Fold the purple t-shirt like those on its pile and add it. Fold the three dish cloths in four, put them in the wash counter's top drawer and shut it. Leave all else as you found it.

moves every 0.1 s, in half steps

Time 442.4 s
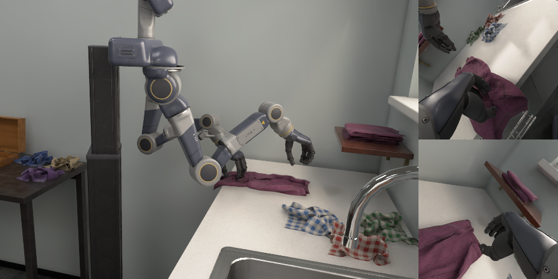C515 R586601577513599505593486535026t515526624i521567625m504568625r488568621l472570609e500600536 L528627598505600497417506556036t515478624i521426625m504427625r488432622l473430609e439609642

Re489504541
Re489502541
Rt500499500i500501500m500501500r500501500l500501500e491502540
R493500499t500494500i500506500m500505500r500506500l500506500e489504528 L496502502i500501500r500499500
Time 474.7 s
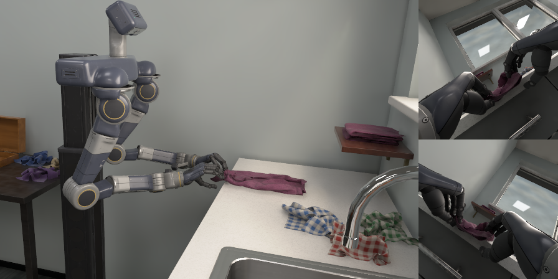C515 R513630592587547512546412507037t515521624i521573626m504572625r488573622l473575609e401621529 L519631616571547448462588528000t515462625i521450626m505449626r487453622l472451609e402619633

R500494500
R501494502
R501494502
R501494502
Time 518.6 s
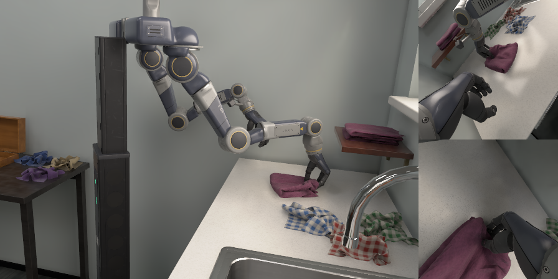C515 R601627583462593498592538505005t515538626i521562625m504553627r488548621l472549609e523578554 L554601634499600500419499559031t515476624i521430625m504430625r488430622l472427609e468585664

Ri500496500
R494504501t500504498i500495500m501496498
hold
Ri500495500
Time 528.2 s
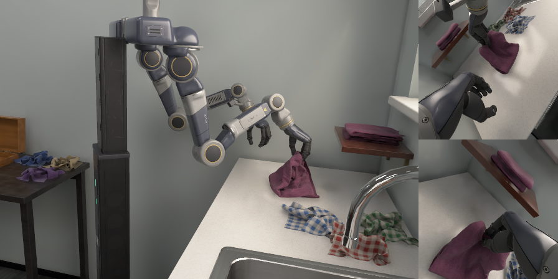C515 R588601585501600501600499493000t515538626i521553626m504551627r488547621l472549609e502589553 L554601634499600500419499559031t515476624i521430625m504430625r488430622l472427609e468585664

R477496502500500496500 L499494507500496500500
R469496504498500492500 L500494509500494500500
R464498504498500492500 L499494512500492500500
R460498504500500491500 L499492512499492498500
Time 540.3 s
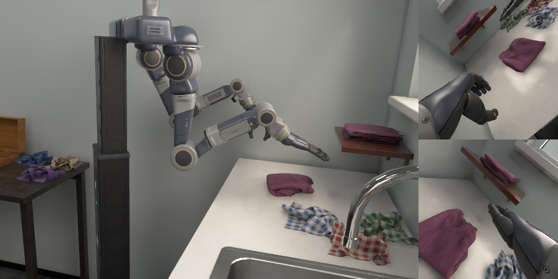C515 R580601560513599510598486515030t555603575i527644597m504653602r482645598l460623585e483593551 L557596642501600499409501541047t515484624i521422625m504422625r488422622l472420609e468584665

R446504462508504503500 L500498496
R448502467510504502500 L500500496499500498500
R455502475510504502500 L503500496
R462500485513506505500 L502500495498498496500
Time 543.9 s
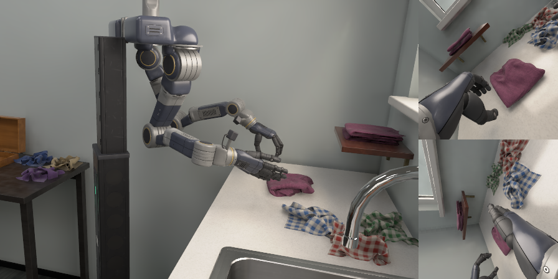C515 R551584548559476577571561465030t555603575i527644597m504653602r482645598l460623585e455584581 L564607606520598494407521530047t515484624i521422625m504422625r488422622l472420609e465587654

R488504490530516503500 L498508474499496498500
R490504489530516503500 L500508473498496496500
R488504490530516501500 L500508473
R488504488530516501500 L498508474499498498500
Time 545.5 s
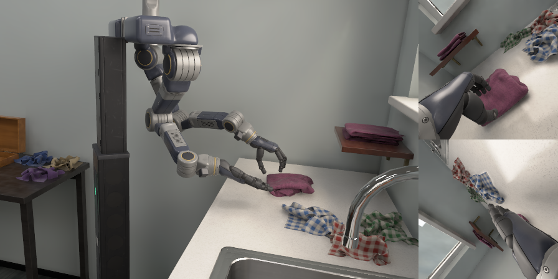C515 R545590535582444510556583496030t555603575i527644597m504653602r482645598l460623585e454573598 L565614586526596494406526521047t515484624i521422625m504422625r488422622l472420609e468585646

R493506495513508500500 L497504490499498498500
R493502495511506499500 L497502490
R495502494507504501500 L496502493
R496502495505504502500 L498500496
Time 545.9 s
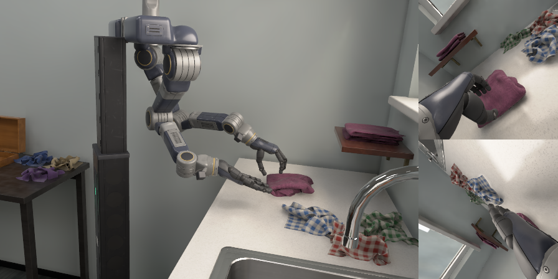C515 R544590533583444502556583500030t555603575i527644597m504653602r482645598l460623585e454572600 L565615584526596494406527520047t515484624i521422625m504422625r488422622l472420609e469585645

L499500498
R498500501502500499500
L497498499
hold
hold
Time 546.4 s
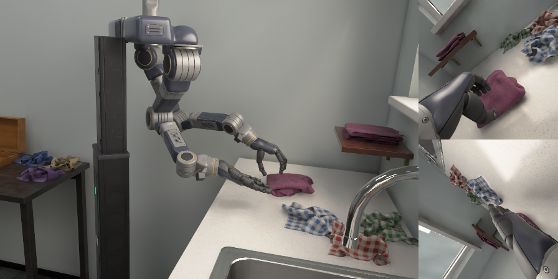C515 R544591533583444501556583501030t555603575i527644597m504653602r482645598l460623585e454572600 L565615584527596494406527520047t515484624i521422625m504422625r488422622l472420609e469585645

hold
L498506501500498500500
L498516501
L497524499500498500500
L496528500500496500500
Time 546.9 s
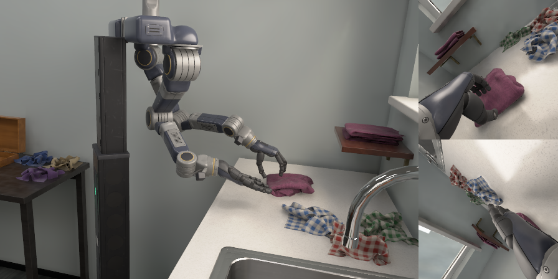C515 R544591533583444501556583501030t555603575i527644597m504653602r482645598l460623585e454572600 L565618584526596495406527519047t515484624i521422625m504422625r488422622l472420609e469585645

L497528499
L497528499501498502500
L497524499
L497518499500498500500
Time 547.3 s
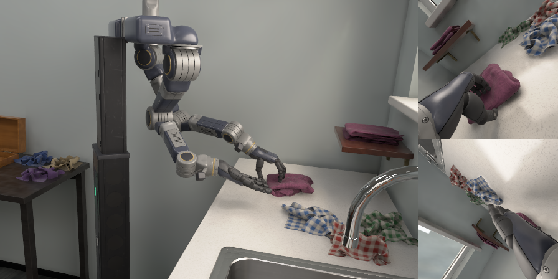C515 R544591533583444501556583501030t555603575i527644597m504653602r482645598l460623585e454572600 L565624584526597495405526517047t515484624i521422625m504422625r488422622l472420609e468585644

L496510500
hold
hold
hold
L500500500499500498500t500495500i500505500m500505500r500505500l500506500
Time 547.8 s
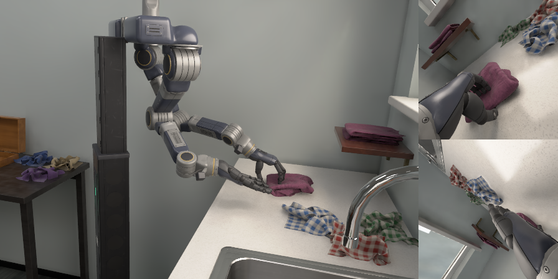C515 R544591533583444501556583501030t555603575i527644597m504653602r482645598l460623585e454572600 L565626583526597496405526517047t515484624i521422625m504422625r488422622l472420609e468585644

hold
L500502500500500496500t500495500i500505500m500505500r500506500l501506500
L502500499t500496500i500505500m500505500r500506500l501506500
L500500500500500496500t500496500r500506500l500505500
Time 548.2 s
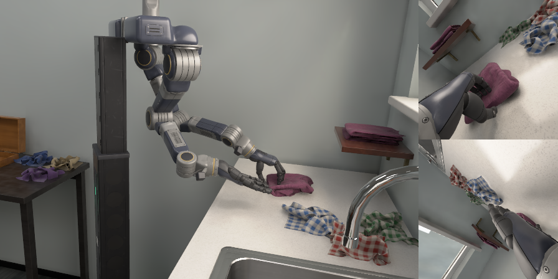C515 R544591533583444501556583501030t555603575i527644597m504653602r482645598l460623585e454572600 L566626583528596495406528517035t515478624i521428625m504428625r488429622l473428609e468585644

L502500499i500505500m500504500r500506500l500505500
L500502500498500496500t500496500i500505500m500504500r500506500l500505500
L503500501t500496500i500505500m500504500r500506500l500505500
L501500502498500496500t500496500i500505500m500504500r500506500l500505500
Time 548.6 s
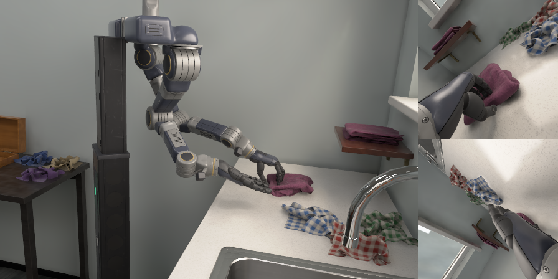C515 R544591533583444501556583501030t555603575i527644597m504653602r482645598l460623585e454572600 L566626583530595495406531517025t515474624i521434625m504434625r488437622l472434609e468585644

L502500499500500496500t500496500i500505500m500504500r500506500l500505500
Lt500496500i500505500m500504500r500506499l500505500
L502500499498500496500t500496500i500505500m500505500r500506499l500505500
L502502499498500496500t500495500i500506500m500505500r500506500l500505500
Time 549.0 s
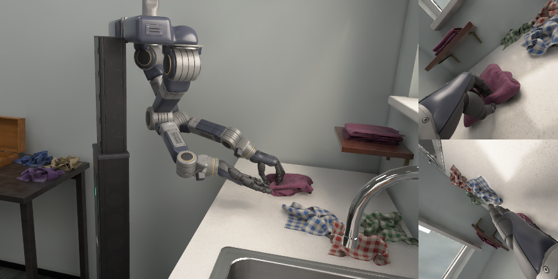C515 R544591533583444501556583501030t555603575i527644597m504653602r482645598l460623585e454572600 L567626583533594494407534516016t515470624i521440626m504439625r488444621l472441609e467585644

L501502502500500496500t500495500i500506500m500505500r500505500l500505500
L500500500t500495500i500506500m500505500r500505500l500505500
L500502500499500498500t500494500i500507499m500505500r500506500l500505500
L502502499500500496500t500494500i500508499m500505500l501505500
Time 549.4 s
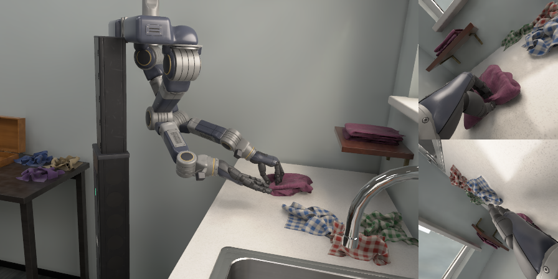C515 R544591533583444501556583501030t555603575i527644597m504653602r482645598l460623585e454572600 L568627583535593494408536516007t515466625i521445626m504445625r487450622l472447609e467586644

Lt500492499i500508498m500505500l501504500
L500504500499500498500t500496499i500507498m500506500
Li499503499m500506499
L499504503t501486496i499507498m500503498
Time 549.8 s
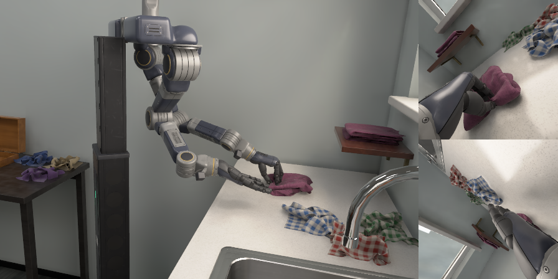C515 R544591533583444501556583501030t555603575i527644597m504653602r482645598l460623585e454572600 L569626583537593493409538516003t515466626i521448626m504449627r487453622l473451609e467586643

Lt503471489i498515494m501506496
Lt505458479i497523489m501510493
Lt506456476i497525488m501512493
hold
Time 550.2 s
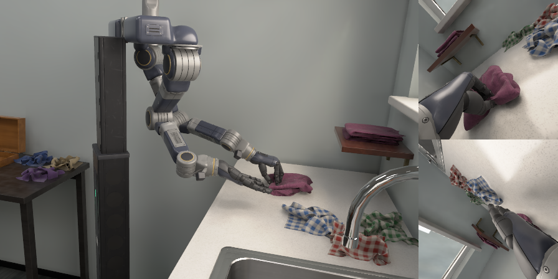C515 R544591533583444501556583501030t555603575i527644597m504653602r482645598l460623585e454572600 L569627583537593493409538516000t515463625i522447626m505448626r487453622l473451609e467586644

hold
Lt506457476i497526487m500513493
hold
hold
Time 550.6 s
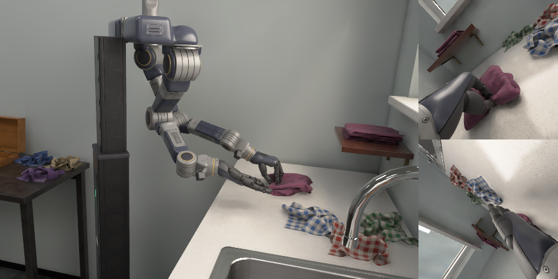C515 R544591533583444501556583501030t555603575i527644597m504653602r482645598l460623585e454572600 L569627583537593493409538516000t516463625i522448626m509448626r487453622l473451609e467586644

hold
L497496499
L497488499501498502500
L498476501502498504500
L498466501
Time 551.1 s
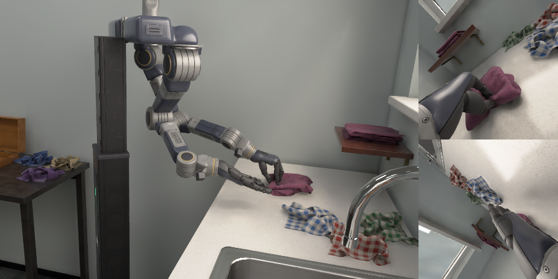C515 R544591533583444501556583501030t555603575i527644597m504653602r482645598l460623585e454572600 L569624583536593494408536516000t516463625i522448626m509448626r487453622l473451609e468585643

L498462501499498503500
L497462499500498504500
L497460499500498504500
L498460501502498504500
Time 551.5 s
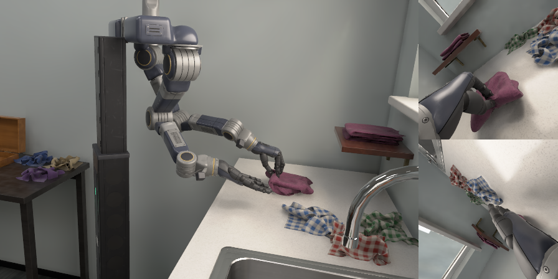C515 R544591533583444501556583501030t555603575i527644597m504653602r482645598l460623585e454572600 L568616583533594495407534514000t516463625i522448626m509448626r487453622l473451609e469585643

L498462501502498504500
L497464499500498504500
L497472499
L498480501501498502500
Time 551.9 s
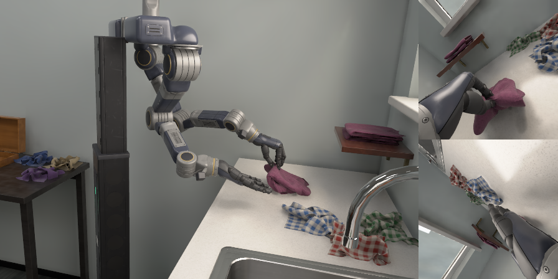C515 R544591533583444501556583501030t555603575i527644597m504653602r482645598l460623585e454572600 L568609583531595496406531513000t516463625i522448626m509448626r487453622l473451609e471583642

L496490502
hold
hold
hold
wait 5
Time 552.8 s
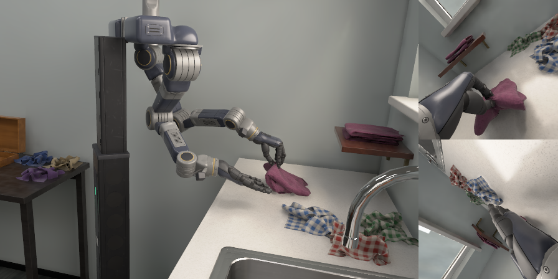C515 R544591533583444501556583501030t555603575i527644597m504653602r482645598l460623585e454572600 L568608583530595496406531513000t516463625i522448626m509448626r487453622l473451609e472583642

R495500503
R491502509500502500500 L498498501
R485506519 L498496501500502500500
R481508529501502497500
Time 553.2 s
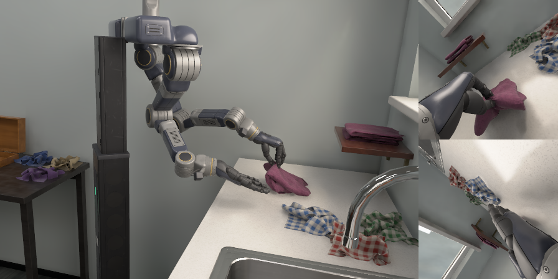C515 R542592535583444500556583500030t555603575i527644597m504653602r482645598l460623585e453570602 L568608583530595496406530514000t516463625i522448626m509448626r487453622l473451609e472583642

R476510538500504496500 L498496501499502503500
R475512545 L498496501
R479514548499504498500 L498496501501502502500
R484514548500504496500 L497496499501502502500
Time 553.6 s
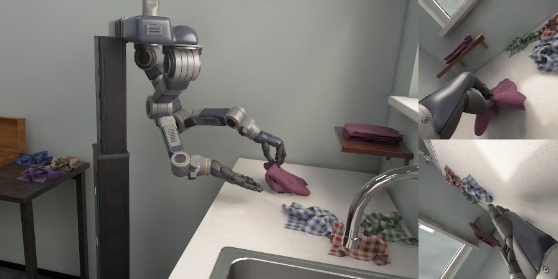C515 R538595545582443498557582498030t555603575i527644597m504653602r482645598l460623585e452563608 L568607583528596496405529515000t516463625i521448626m509448626r487453622l473451609e472583642

R492514546e493472521 L499494498
R499512547499502498500e484476512 L500494500501502502500
R501512548499504498500e489474514
R503510552e500474518 L498496501499500503500
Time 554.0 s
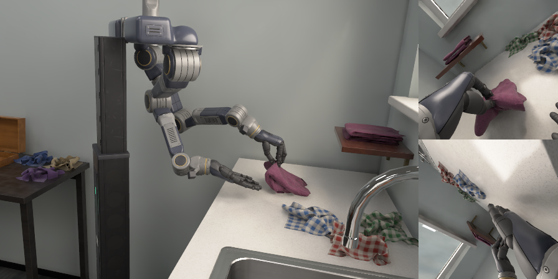C515 R538598556581441496559581497030t555603575i527644597m504653602r482645598l460623585e451557612 L568607583527596496405527516000t516463625i521448626m509448626r487453622l473451609e473582642

R506510553502502499500e495476513
R507510555499504498500e486478507 L500496500501502502500
R507510555e483482502 L499496498501502502500
R508510552500502500500e485486501 L497496499501500502500
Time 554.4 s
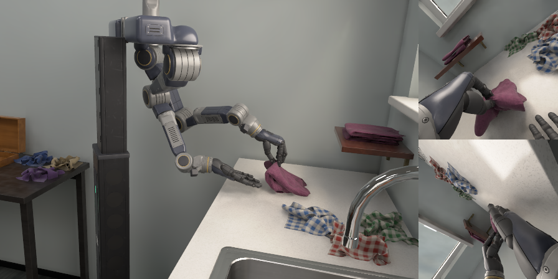C515 R540600568580440494560580495030t555603575i527644597m504653602r482645598l460623585e449552614 L569606583525597496405526517000t516463625i521448626m509448626r487453622l473451609e474582642

R509508549502502499500e486490498 L497496499501500502500
R510508548501502497500e488496497 L500494500501502502500
R517510543500502500500e494502496 L502494499500502504500
R525510537500502500500e500508496 L502494499500502504500
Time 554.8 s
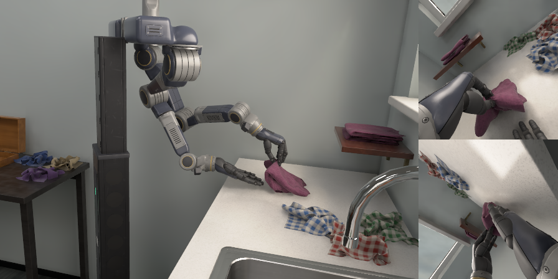C515 R543602578580440492560580494030t555603575i527644597m504653602r482645598l460623585e446551613 L569605583523597496404523518000t516463625i521448626m509448626r487453622l473451609e475581642

R529510528500502500500e507510496 L502494499502502504500
R529508519500502500500e507514496 L502496499502502504500
R520504510e501512493
R510502506e496508493
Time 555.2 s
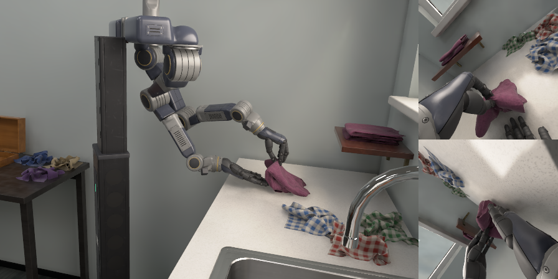C515 R549604582579440491560580494030t555603575i527644597m504653602r482645598l460623585e447554612 L570605583521598496404521519000t516463625i521448626m509448626r487453622l473451609e477580641

R504500503e497506495
hold
hold
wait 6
R500500500 L496498500
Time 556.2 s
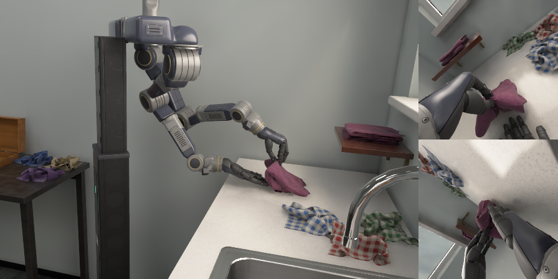C515 R549604582579440492560580494030t555603575i527644597m504653602r482645598l460623585e447555611 L570605583521598496404521519000t516463625i521448626m509448626r487453622l473451609e477580641

R504500498 L494498501
R509500500 L489496501499498498500
R512500501 L485496501498498496500
R516500501 L483496502498498496500
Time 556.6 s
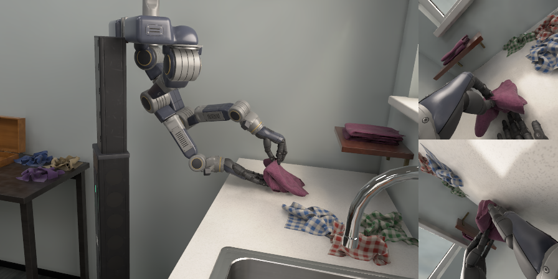C515 R552604582579440491560580494030t555603575i527644597m504653602r482645598l460623585e448556611 L568604583522597496404523518000t516463625i521448626m509448626r487453622l473451609e475581642

R519500502 L481498503500498496500
R518500500e507510496 L481498503500498496500
R517500498e501512493 L479500502498498496500
R518500500e500514491 L480498501500498496500
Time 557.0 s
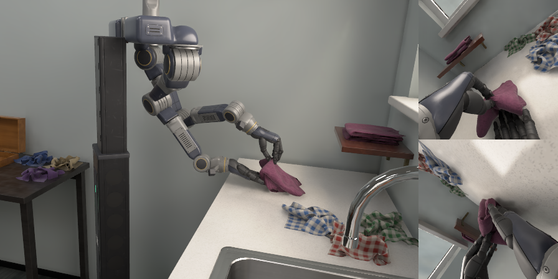C515 R556604582579440492560580494030t555603575i527644597m504653602r482645598l460623585e450558611 L564604584525597495405526516000t516463625i521448626m509448626r487453622l473451609e471584643

R518500500e502514490 L480498501500498496500
R517498498e505512493 L480500501499498494500
R519500497e510510497 L479502502498496492500
R519500497e513510498 L479502502498496492500
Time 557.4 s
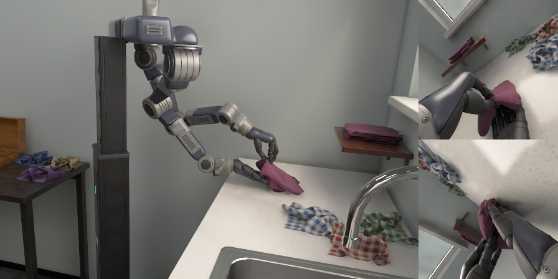C515 R560604582579440491560580494030t555603575i527644597m504653602r482645598l460623585e451561609 L560604584530595495406530514000t516463625i521448626m509448626r487453622l473451609e467586644

R517498498499500498500 L479504502498498492500
R516498497 L479504502499498494500
R515500495 L481502503499498494500
R511500499 L487502500499498494500
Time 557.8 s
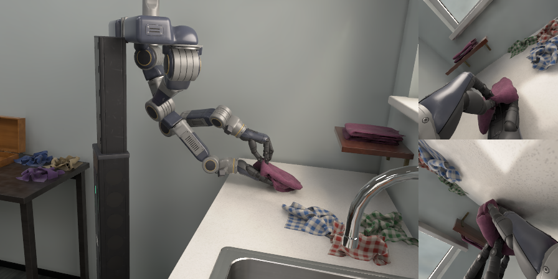C515 R565604581579439492560579493030t555603575i527644597m504653602r482645598l460623585e454563609 L557605585535593495407536512000t516463625i522448626m509448626r487453622l473451609e462588645

R504498500 L491502500
R502498499
L497500499502500499500
hold
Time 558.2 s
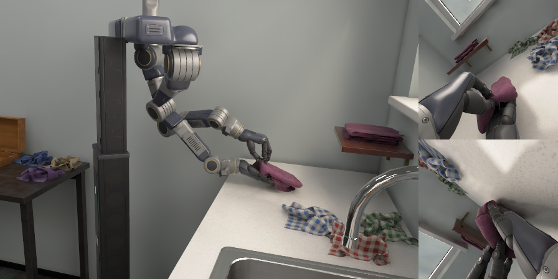C515 R566604581579439492560579493030t555603575i527644597m504653602r482645598l460623585e454563609 L556606585537593495408537511000t516463625i522448626m509448626r487453622l473451609e460589646

hold
hold
L498498501
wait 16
L494498501
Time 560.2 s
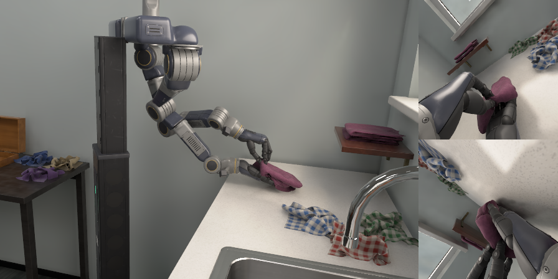C515 R566604581579439492560579493030t555603575i527644597m504653602r482645598l460623585e454563609 L556606585537593495408537512000t516463625i522448626m509448626r487453622l473451609e460589646

L489496501
L486494503
L483492502
L483492502
